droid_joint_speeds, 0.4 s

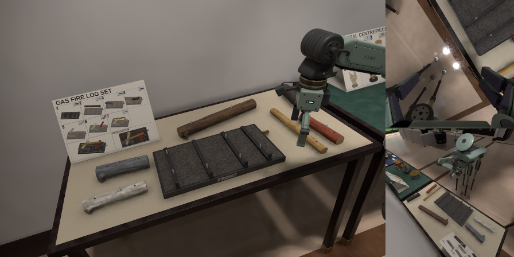R joints 39 117 -46 117 -44 105 34, 460 172 262, 0 9 -100, 90 -44 -4, 120. Torso joints 603. Base. Camera -73 510 711, 82 -5 -57, -15 -98 -12

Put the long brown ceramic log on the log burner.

[0.01, 0.00, 0.01, 0.01, 0.01, 0.00, 0.00, 0.00, 0.000, 0.145, 0.141, 0.154]
